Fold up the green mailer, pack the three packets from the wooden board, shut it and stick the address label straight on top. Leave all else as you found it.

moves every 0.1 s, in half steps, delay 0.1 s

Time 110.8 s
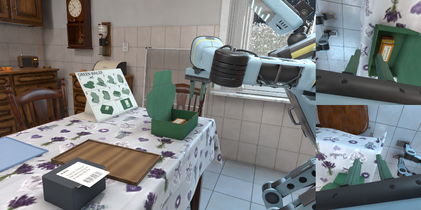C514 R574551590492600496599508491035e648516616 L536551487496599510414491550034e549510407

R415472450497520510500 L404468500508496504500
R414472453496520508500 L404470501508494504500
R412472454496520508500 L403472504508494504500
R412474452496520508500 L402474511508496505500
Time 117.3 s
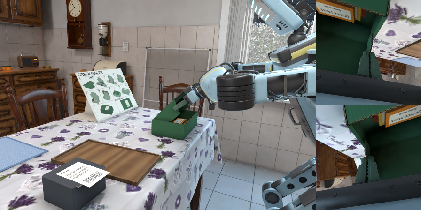C514 R542565541429561535454497411002e613528593 L520566491427560534459502409002e552527396

hold
L500504500
hold
L500500500500500500500
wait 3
L500500500
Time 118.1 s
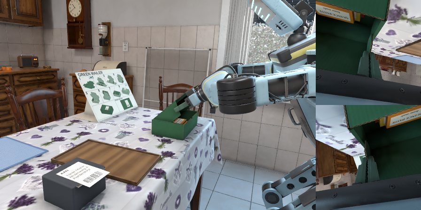C514 R542566541428560535454497411002e613528593 L520566490427559534459502409002e552528396

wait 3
L500500500500500500540
L500500500500500500540
L500500500500500500540
L497498499500500500540
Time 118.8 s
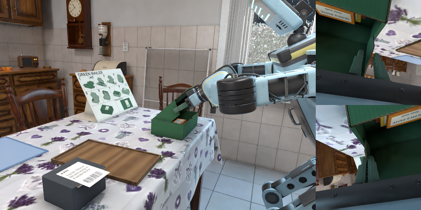C514 R542566541429561535454497411002e613528593 L520567490427559534460502409037e552528396

L497498499500500500540
L498500501500500500530
hold
hold
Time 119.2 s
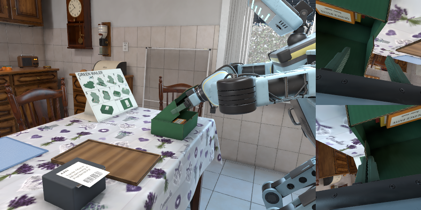C514 R542566541429561535454497411002e613528593 L520567490427559534459502409082e552528396

L502496495501500497500
L519484478507502485500
L531474463517502470500
L525480459527500453500
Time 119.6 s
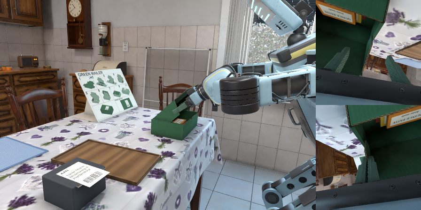C514 R542566541429561535454497411002e613528593 L524563486434565538460512409082e554526389

L512492464533498441500
L503498467538500435500e539486426
L497498469538500435500
L491496471538498435500
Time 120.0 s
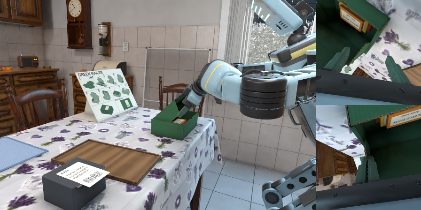C514 R542566541429561535454497411002e613528593 L525563479467576557476551418082e562524373

L488498474538498437500e527538471
L485502482538500437500e517552489
L483506489538500435500e508548504
L481506507538500435500
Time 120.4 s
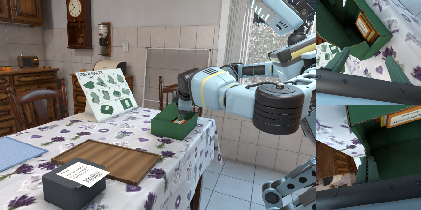C514 R542566541429561535454497411002e613528593 L522563474497566575504575434082e566530369

L482510522539500434500
L485510533539500434500
L489508538538500437500
L492508548533500445500
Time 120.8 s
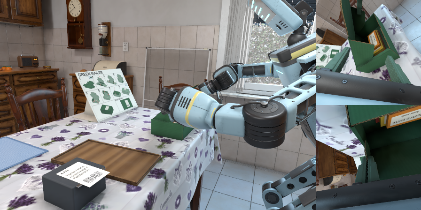C514 R542566541429561535454497411002e613528593 L518565480525532591548578460082e563545380

L498512556524500457500
L505510554514500475500
L510506543
L511504534
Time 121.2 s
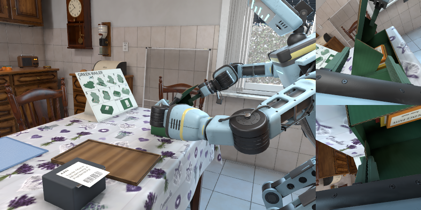C514 R542566541429561535454498411002e613528593 L519567491530515594564571469082e561552391

L510506528
L506504517
L502502506
hold
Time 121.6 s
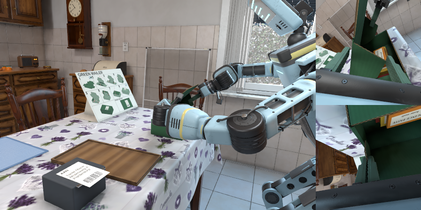C514 R542566541429561535454497411002e613528593 L520568495529515594563571469082e561553393

hold
R498500501501500502540 L500500500500500500480
R498500501501500502540
R500500500503500501540
R502500499503500501527
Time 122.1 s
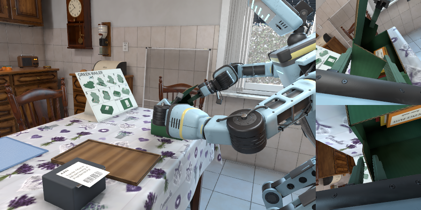C514 R542566541429561535455498411035e613528593 L520568496529515594563571469067e561553393

hold
L500502500500500500493
L500502500500500500504
hold
R512488491
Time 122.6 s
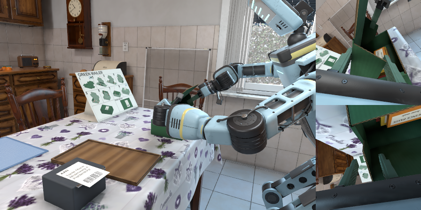C514 R542566541428560535455498411047e613528593 L520568496529515595563571469066e561553393

R533466473e488458496
R549450460501496497500e481422488
R555446458504490492500e484410487
R553452459510480486500e491412486
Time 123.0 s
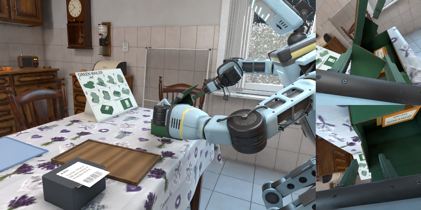C514 R551556534428561533458500409047e610515591 L520568496529515595563571469066e561552393

R547458459518468478500
R529456457520460473500
R505452457521456471500
R483450461522456473500
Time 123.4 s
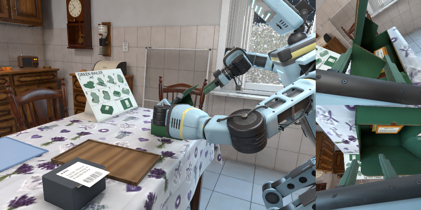C514 R558546525432570523487519403047e610501588 L520568496529515595563571469066e561552393

R467454468522456473500
R454458474522456473500
R449460478522458473500
R446464482522458473500
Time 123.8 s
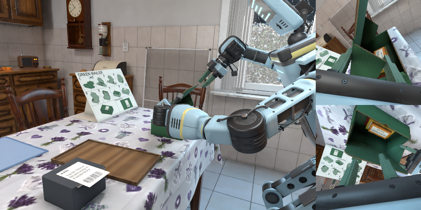C514 R549536519442580515523534409047e608493583 L520568496529515595563571469066e561552393

R444468480520456473500
R442474481520456473500
R439480480522456473500
R440494477522456473500
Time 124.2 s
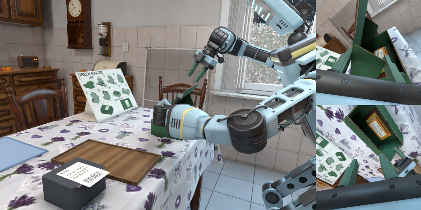C514 R537531514456589511558538428047e603490573 L520568496529515595563571469066e561552393

R442510475522456473500
R446528471521460475500
R453546464518466480500
R474548469512476487500
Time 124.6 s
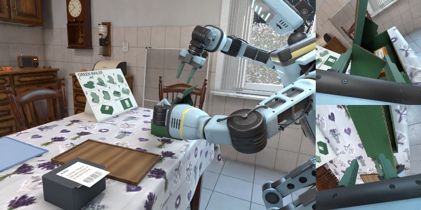C514 R525536507470594513583533455047e596493555 L520568496529515595563571469066e561552393

R501540480
R517530489
R521528492
R517532494
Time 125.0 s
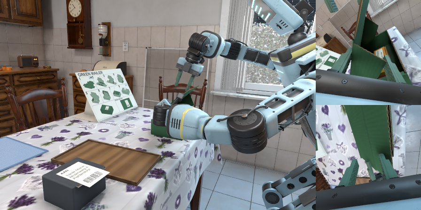C514 R527543504471595514585533459047e595496554 L520568496529515595563572470066e561553393

R513538495
R509542497
R504544499
R497542503
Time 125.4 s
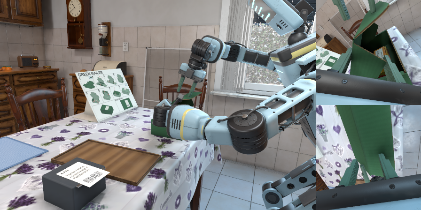C514 R529549503471595514585532459047e595499555 L520568495529514595562572470066e561553393

R489540506499498498500
R483536511498498494500
R477534513496500489500
R475532514495500487500
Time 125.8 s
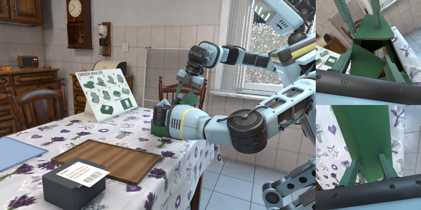C514 R526557504476596512587527459048e594504554 L520568496529515595563571470066e561553393

R475532514495500487500
R481526511497502491500
hold
hold
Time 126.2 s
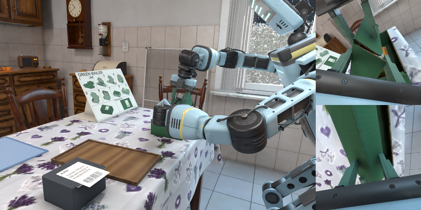C514 R523561505483598509589519458048e593508550 L520568496529515595563571470066e561552393

R497504503501500502497
R497504503501500502496
R497504503500500500490
hold
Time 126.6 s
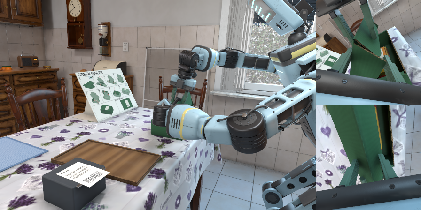C514 R523561506482598509589520458040e593508550 L520568496529515595563571469066e561553393

R503504501500500500507
hold
hold
L499500498
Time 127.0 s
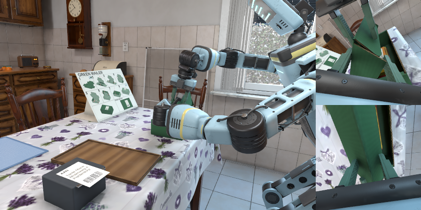C514 R523561506482598509589520458047e593508551 L520568496529515595563571469066e561552393

hold
R497504503500500500494 L499500498499500498515
hold
hold
hold
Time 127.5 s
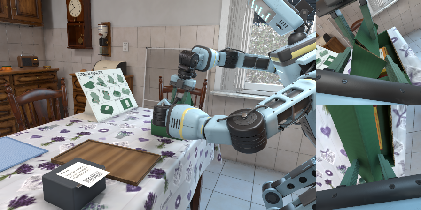C514 R523561506482598508589520458043e593508551 L520568495529515594564571469081e561552393

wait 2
L498500494
L486494456500502504500
L476490417497506510500
L475492409496518523500
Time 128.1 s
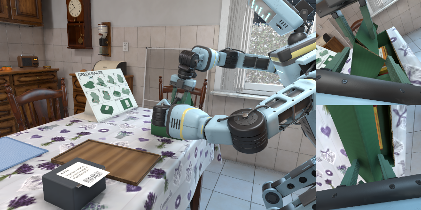C514 R523561506482598508589520458043e593508551 L518567489530516594562572468081e562550389

R500504500503500501500 L481498420493532539500
R506514498506500511500 L481500426491538546500
R511524496510500520500 L480502424490538548500
R515530494511500524500 L482502423490538548500
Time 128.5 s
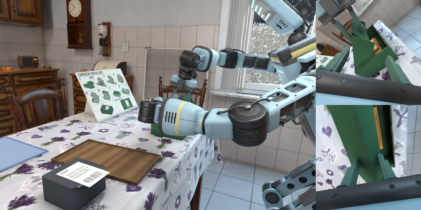C514 R524563505476596512587526459043e593508553 L514566471544531584531583453081e557543391

R513532495512500526500 L480504422490538547500
R511534496512500526500 L478506423490538547500
R511534496512500526500 L476506424490538548500
R509534497512498526500 L475508422488538549500
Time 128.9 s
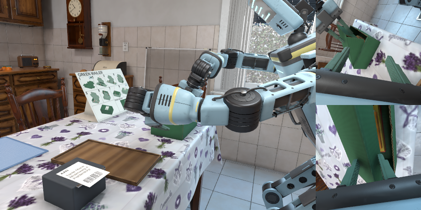C514 R526569504458588520580547462043e594508556 L509567453551553568487582445081e554534393

R507530497510498522500 L476506426489534545500
R506520498507500512500 L485504454493522526500
L494502485
hold
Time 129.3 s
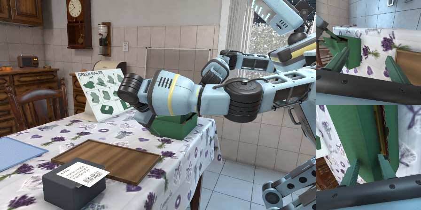C514 R528574503446580526573560466043e593509555 L505568441548570554456572446081e553530392

hold
R506494498500500500527e500490500 L489504470497516520460
R512488498499500498500e500486500 L476506436494530541460
R523492504497500491500e504492516 L473506421492534548468
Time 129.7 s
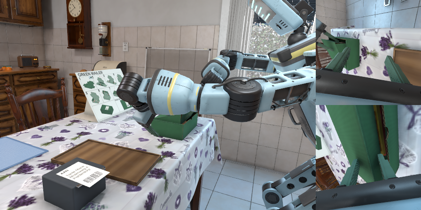C514 R528574503446580526573559466049e593509555 L504568438546573551449569448072e553530391

R530504512492500484500e508498527 L473506421490534548500e519476453
R527522509492500484500 L473510421488534549500
R520532501494500485500 L469506422492532552500
R516546496494500485500 L471512421491530550500
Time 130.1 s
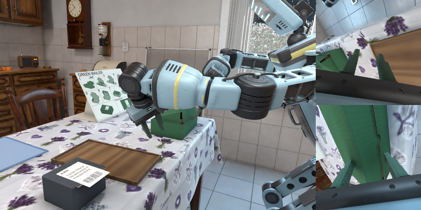C514 R534575505455586521578550463070e594509559 L498570419524591534414536465040e559525378

R509544495493500488500 L471506421492528552500
R505542496494500489500 L471506421492528552500
R504536499497500493500 L471504421491530550500
R502522499498500494500 L469506424491530550500
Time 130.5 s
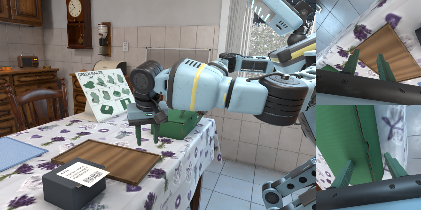C514 R536584504462591518582542461071e594514559 L491571401494597525401498485040e569524364

L470506426492528552500
L470506426492528552500
L468504426492530552500
L466506427492530552500
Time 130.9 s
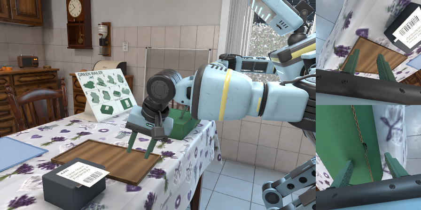C514 R536584504462591518582542461071e594515559 L485572385463590524409460509040e581523353

L465510428491528550500
L454522429493522543500
L446532437495518532500
L463526463496510518500
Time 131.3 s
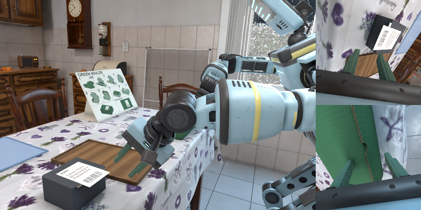C514 R536584504462591518582542461071e594515559 L477576369440575529431433528040e585525350

hold
hold
hold
hold
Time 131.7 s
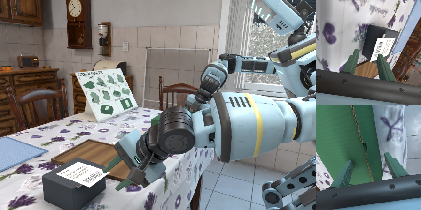C514 R536584504462591518582542461071e594515559 L474578366437571530436430531040e584526351

hold
L498502501
L496502501
hold
L498502501
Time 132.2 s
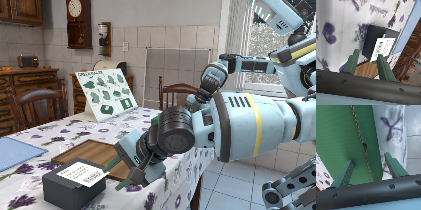C514 R536584504462591518582542461071e594515559 L473578367437572530435430531040e584526351

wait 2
R505470513 L485510512
R507428531 L471518526499502498500
R508420557487498494500 L462516531
R513444576474496493500 L461510527e460512536
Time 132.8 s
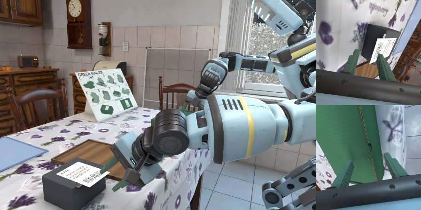C514 R537574508463592516583540461070e597508568 L469580370438572531435431532040e578529356

R508466591467496493500 L459508526
R503480593467494491500 L460504524500502500500
R499488594464494490500 L475504514
R497488595465494492500
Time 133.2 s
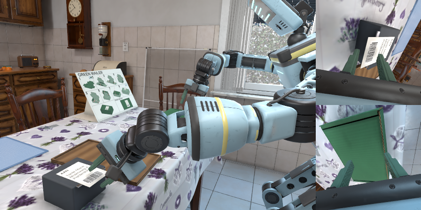C514 R538568526468595496586527457070e607510586 L462582375438572531435431532040e571531363

R497490595465494492500
R496492593467494491500
R495492596467494491500
R495492589467494493500
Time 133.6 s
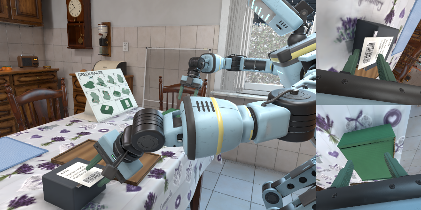C514 R537565549476591466589507456070e622518602 L461582375438572531435431532040e571532364

R497496555480496497500
hold
R499500498
hold
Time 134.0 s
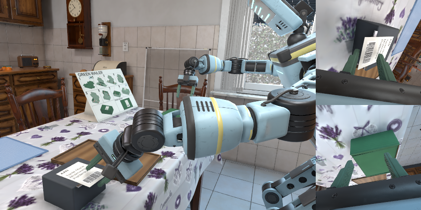C514 R536564559479586454591500458070e624520603 L461582375438572531435431532040e571532364

hold
hold
L502498499
hold
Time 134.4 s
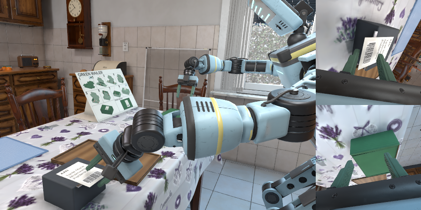C514 R536564559479587455591500458070e623520603 L461582375438572531435431532040e571531364

L502500499
hold
hold
R500500500500500500460 L496488500501500502460
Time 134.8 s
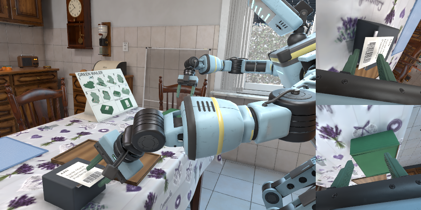C514 R536564559479587455591500458070e623520603 L461582375438572531435431532040e571531363

R500500500500500500460 L494480500
R501500502500500500460 L496484501
hold
R500500500
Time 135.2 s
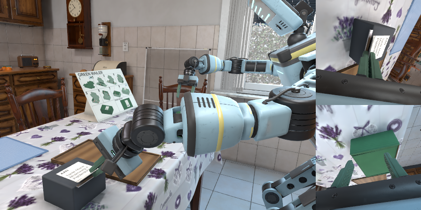C514 R536564559479587455591500458055e624520603 L460579375437571531436430532000e571531363

R501500497500500500468 L502500499
L503494497
R500500500 L507484495
L512470493
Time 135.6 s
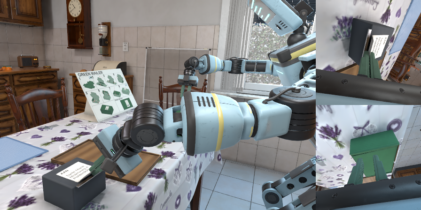C514 R536564559479587455591500458023e624520603 L461577375438572531436430532000e571530362

L515454494
L520426490
L527404492499502498500
L536406521
